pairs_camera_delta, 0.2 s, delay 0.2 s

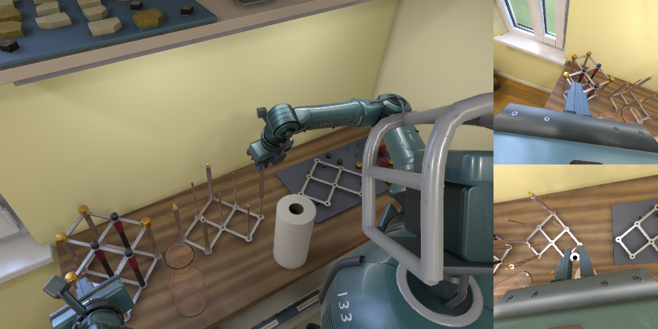R 42 2 962, -19 49 85, 82 -40 41, 14. L -294 221 628, -54 -11 84, 78 -44 44, 0. Base. Camera 906, -1 -73 -69

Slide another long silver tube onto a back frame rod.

R: position x=+1 y=+53 z=+51 rotation rx=+0.0 ry=-0.1 rz=+0.0 grip=-7 | L: position x=+0 y=+0 z=+0 | base forward=+0 left=+0 turn_left=+0.0
